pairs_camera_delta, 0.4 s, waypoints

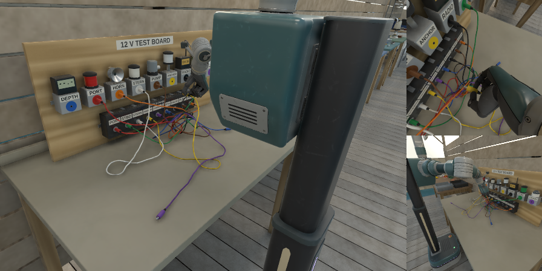R -71 -161 1089, -58 76 30, 52 6 85, 1, tips 18 35 106, 19 56 108, 6 46 62, -11 44 55, -22 43 50. Base. Camera 557, 5 -89 -46

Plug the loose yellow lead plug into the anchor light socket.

position x=-3 y=-54 z=+73 rotation rx=-4.6 ry=+1.3 rz=+3.3 grip=-1 thumb thumb_x=+2 thumb_y=+15 thumb_z=-8 index index_x=+3 index_y=-14 index_z=-9 middle middle_x=+0 middle_y=+0 middle_z=-1 ring ring_x=+0 ring_y=+0 ring_z=+0 little little_x=+1 little_y=+0 little_z=+1 | base forward=+0 left=+0 turn_left=+0.0
